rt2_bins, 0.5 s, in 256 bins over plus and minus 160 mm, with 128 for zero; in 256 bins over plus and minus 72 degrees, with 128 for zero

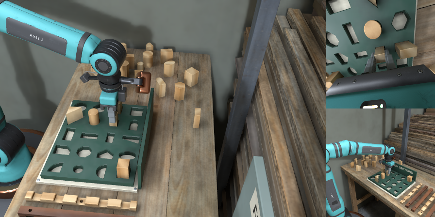R 538 -90 59, 0 0 -100, 5 100 0, 24. Camera 695 -863 791, 0 75 -67, 100 3 4

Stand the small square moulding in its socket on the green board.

0 128 128 128 129 128 128 165
